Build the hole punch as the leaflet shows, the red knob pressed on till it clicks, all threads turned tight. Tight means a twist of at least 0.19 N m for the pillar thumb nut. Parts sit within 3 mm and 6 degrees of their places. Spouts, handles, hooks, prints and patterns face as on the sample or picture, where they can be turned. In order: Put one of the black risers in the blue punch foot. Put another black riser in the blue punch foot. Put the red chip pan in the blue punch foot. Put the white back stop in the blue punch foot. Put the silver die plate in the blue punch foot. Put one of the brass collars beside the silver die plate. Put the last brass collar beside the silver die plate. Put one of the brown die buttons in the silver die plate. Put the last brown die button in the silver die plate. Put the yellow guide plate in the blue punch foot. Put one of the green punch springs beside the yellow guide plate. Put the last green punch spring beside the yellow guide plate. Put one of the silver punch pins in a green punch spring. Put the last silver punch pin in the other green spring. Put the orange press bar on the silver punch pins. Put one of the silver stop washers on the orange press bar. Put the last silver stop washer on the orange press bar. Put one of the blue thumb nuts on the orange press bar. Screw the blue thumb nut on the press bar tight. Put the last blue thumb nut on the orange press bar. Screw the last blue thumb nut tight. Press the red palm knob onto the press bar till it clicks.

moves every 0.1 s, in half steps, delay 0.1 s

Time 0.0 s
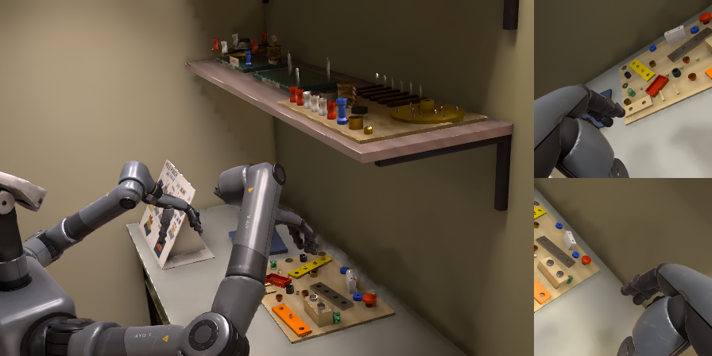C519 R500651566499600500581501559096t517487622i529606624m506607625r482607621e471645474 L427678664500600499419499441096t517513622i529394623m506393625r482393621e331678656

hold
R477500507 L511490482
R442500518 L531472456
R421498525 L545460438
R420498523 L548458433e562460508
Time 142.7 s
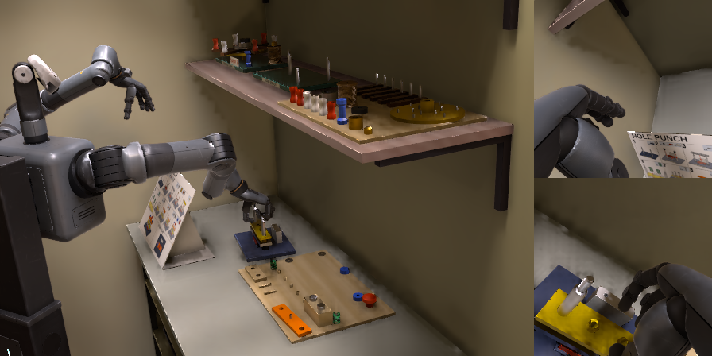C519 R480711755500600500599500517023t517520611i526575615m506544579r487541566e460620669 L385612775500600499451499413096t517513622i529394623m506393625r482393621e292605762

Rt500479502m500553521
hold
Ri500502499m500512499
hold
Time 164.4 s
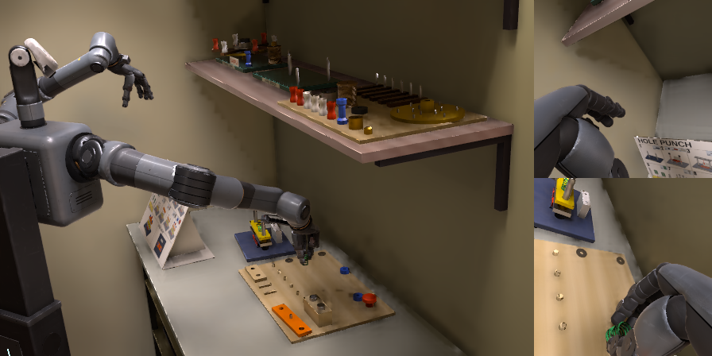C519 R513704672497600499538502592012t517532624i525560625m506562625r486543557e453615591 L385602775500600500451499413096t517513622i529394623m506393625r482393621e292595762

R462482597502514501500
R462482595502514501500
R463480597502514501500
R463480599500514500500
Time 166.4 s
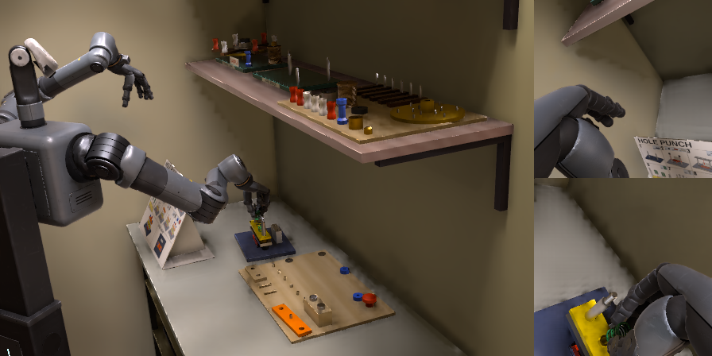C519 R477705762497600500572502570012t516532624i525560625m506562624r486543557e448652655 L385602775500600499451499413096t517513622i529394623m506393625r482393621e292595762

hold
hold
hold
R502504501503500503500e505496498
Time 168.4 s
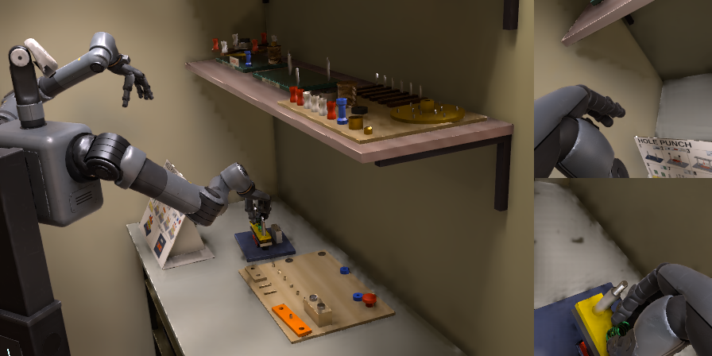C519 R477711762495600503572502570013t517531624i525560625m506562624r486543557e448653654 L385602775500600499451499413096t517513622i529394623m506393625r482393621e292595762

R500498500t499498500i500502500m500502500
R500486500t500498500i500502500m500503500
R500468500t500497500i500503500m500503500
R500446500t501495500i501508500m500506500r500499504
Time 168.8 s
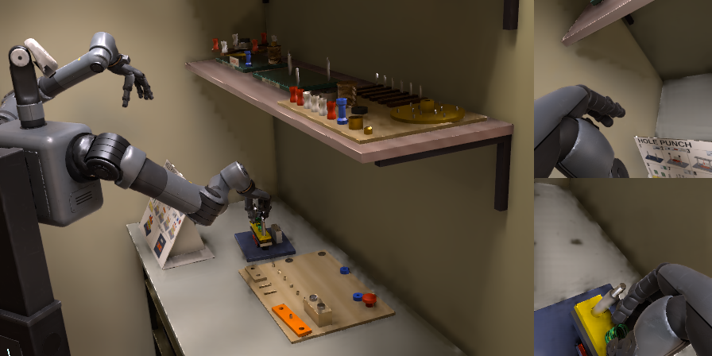C519 R477709762495600503572502570018t516529624i525562625m506565625r486543557e448653654 L385602775500600499451499413096t517513622i529394623m506393625r482393621e292595762

R499430497m500504500r500499505
R503430486500498500500r500499505
R509442471500496500500i500501500r500499505
R520464444500494500500r500499505
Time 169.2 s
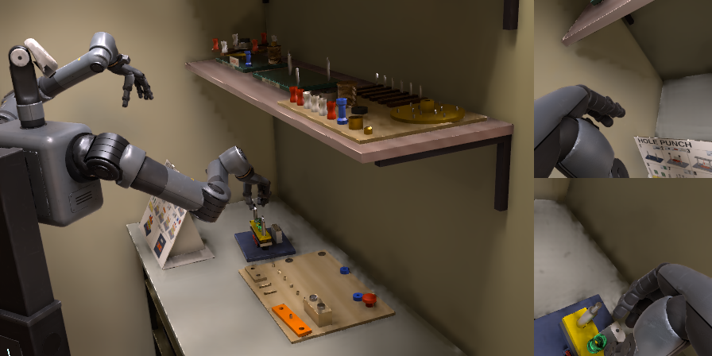C519 R478695760495600503571501570028t517525624i526570625m506569625r487542562e451650652 L385602775500600499451499413096t517513622i529394623m506393625r482393621e292595762

R526484418498490499500r500499504e526480418
R530500402498488499500
R534506399500488500500
R532510399500488500500
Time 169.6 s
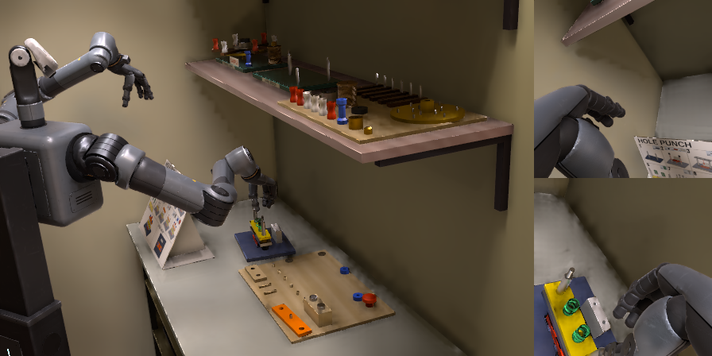C519 R484692742496600502566501575028t517524624i526569625m506569625r487540566e456646635 L385602775500600499451499413096t517513622i529394623m506393625r482393621e292595762

R532512399498488499500
R531514400498488499500 L497500501
R530514402500488500500 L497500501
R531512400500488500500
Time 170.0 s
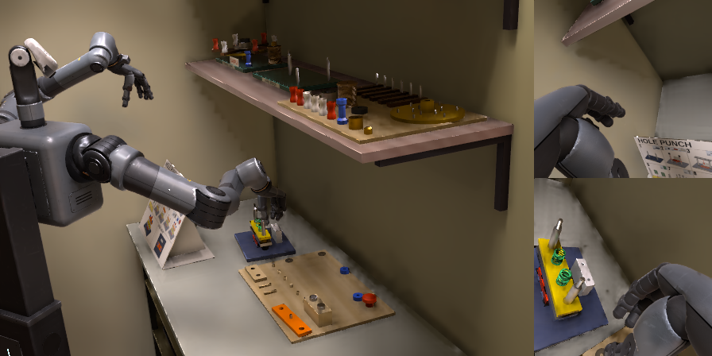C519 R491695719496600502559501581028t517524624i526569625m506569625r487540566e457639613 L385602775500600499451499413096t517513622i529394623m506393625r482393621e292595762

R534514397498488499500e494428429
R534514397498488499500e492422439
R534514397500488500500e488424448 L500500500
R532514399499488502500
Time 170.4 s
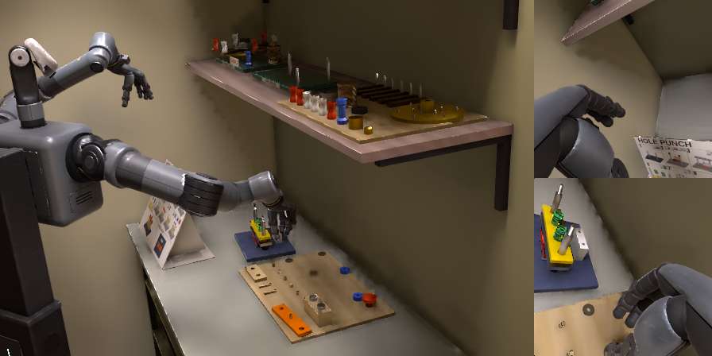C519 R499698697496600502551500586028t517524624i526569625m506569625r487540566e455624597 L385602775500600499451499413096t517513622i529394623m506393625r482393621e292595762

R533514397497488501500 L500500500
R532514399498488499500
R532514399498488499500e489452485 Le500500500
R534514397498490499500
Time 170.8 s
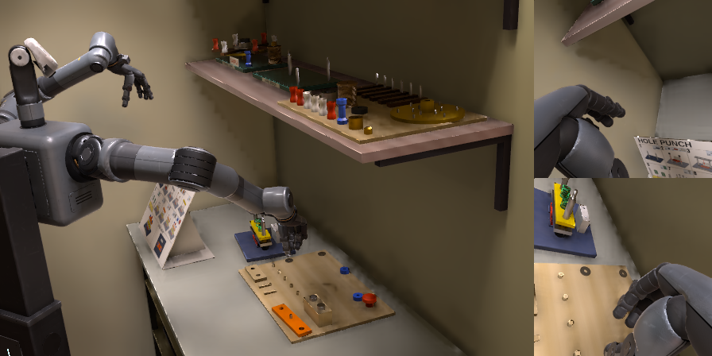C519 R506701674497600501543501590028t517524624i526569625m506569625r487540566e453606591 L385602775500600499451499413096t517513622i529394623m506393625r482393621e292595762

R533514395498490499500
R532516392498488499500
R531518396498488499500
R526526413498488499500
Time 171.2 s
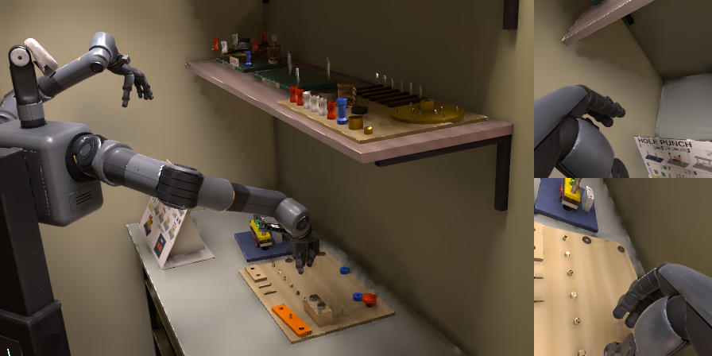C519 R514704651498600501536500593028t517524624i526569625m506569625r487540566e446613582 L385602775500600499451499413096t517513622i529394623m506393625r482393621e292595762

R520534433498490499500
R514534460
R505528483500498500500
R501516496
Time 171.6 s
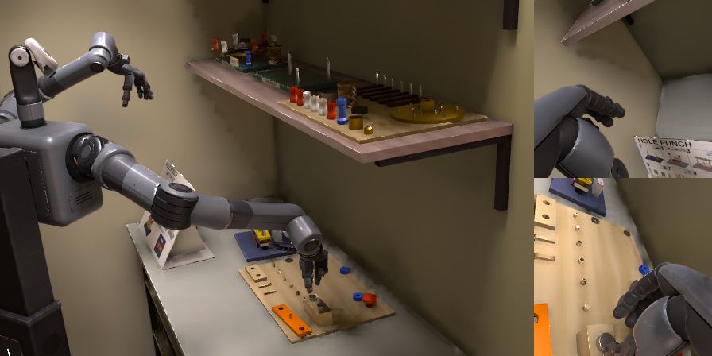C519 R518711638498600501530500595028t517524624i526569625m506569625r487540566e442623580 L385602775500600499451499413096t517513622i529394623m506393625r482393621e292595762

hold
hold
hold
R501506498
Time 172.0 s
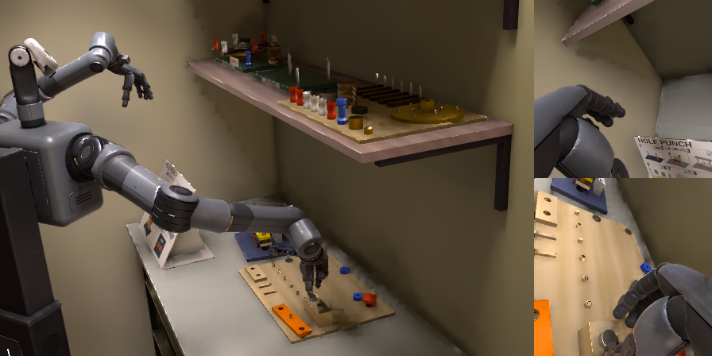C519 R518713638498600501530500595028t517524624i526569625m506569625r487540566e442625580 L385602775500600499451499413096t517513622i529394623m506393625r482393621e292595762

R501516498498498499500
R499524497e507510509
R500526500500500500500
R500520500
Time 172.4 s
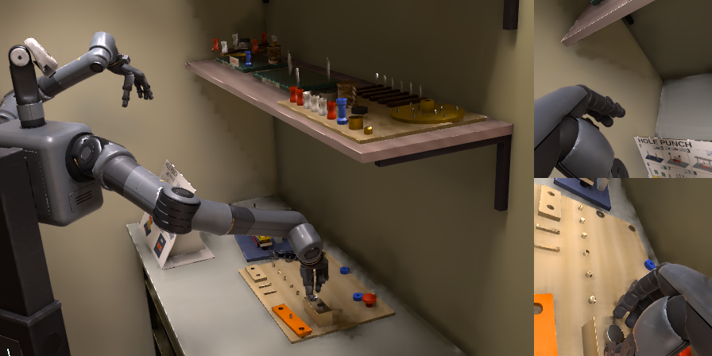C519 R517716638498600500529501596028t517524624i526569625m506569625r487540566e443627581 L385602775500600499451499413096t517513622i529394623m506393625r482393621e292595762

R500514500
R500506500
hold
R498502499
hold
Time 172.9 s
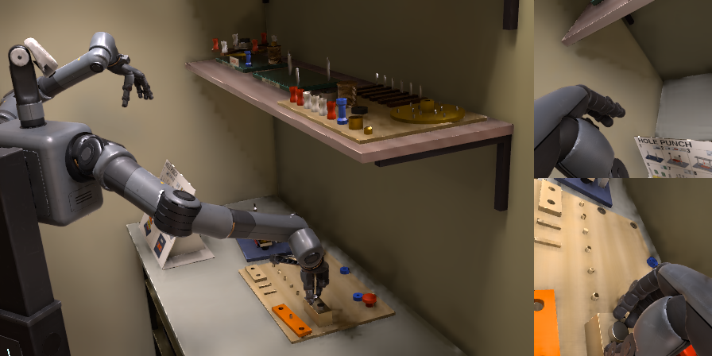C519 R518719638498600500529500596028t517524624i525569625m506569625r487540566e443629583 L385602775500600499451499413096t517513622i529394623m506393625r482393621e292595762

Rt500504500i500495500m500497500
Rt500506500i499493500m500494500
Rt500506500
Rt500506499i499492499m500494499
Rt500506499i499492499m500494499
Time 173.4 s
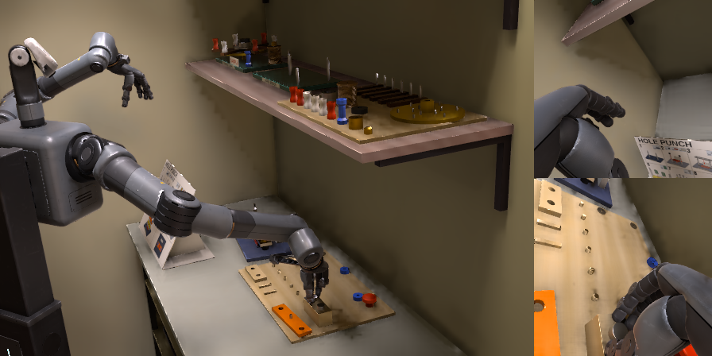C519 R517719638498600500529500596018t517529624i525564625m506564625r487540566e443629583 L385602775500600499451499413096t517513622i529394623m506393625r482393621e292595762

Rt500502499i500497499m500499499
Rt501506498i500496498m500498499r500500499
Rt501507498r500500497
R501500498
R501488498i500496499r500500497
